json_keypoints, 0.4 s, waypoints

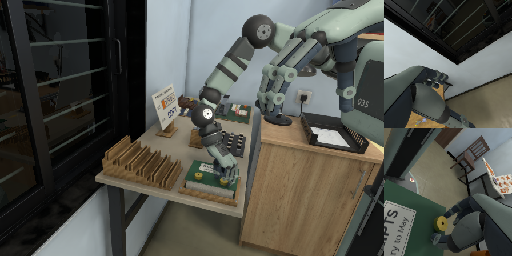R 440 -110 887, 1 1 -100, -62 78 0, 21, tips 12 16 104, 13 63 105, 6 36 62, -9 34 55. L 493 242 1245, 0 0 -100, -100 0 0, 81, tips 13 10 103, 18 -89 104, 3 -89 105, -11 -90 102. Base. Camera 661 472 1315, -17 -90 -40, -99 15 8
{"right": {"points": [438.5, -110.8, 1006.6, 452.5, -126.2, 886.7, 427.2, -94.1, 886.6], "thumb": [12.4, 16.1, 103.9], "index": [12.7, 62.9, 105.0], "middle": [5.6, 36.4, 61.7], "ring": [-8.6, 33.6, 55.2]}, "left": {"points": [493.1, 241.8, 1364.6, 442.6, 241.8, 1244.7, 543.2, 241.8, 1244.5], "thumb": [12.6, 10.3, 103.3], "index": [17.7, -89.0, 104.3], "middle": [3.4, -89.5, 105.3], "ring": [-10.6, -90.1, 102.1]}, "base": [0.0, 0.0, 0.000]}

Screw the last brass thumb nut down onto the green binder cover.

{"right": {"points": [438.6, -109.0, 1006.5, 455.5, -109.3, 886.5, 421.3, -107.1, 886.6], "thumb": [12.4, 20.1, 103.9], "index": [12.8, 57.1, 105.0], "middle": [5.7, 36.7, 61.5], "ring": [-8.6, 33.7, 54.9]}, "left": {"points": [492.6, 242.9, 1364.5, 442.2, 242.9, 1244.5, 542.8, 242.9, 1244.4]}, "base": [-0.1, 0.0, 0.000]}
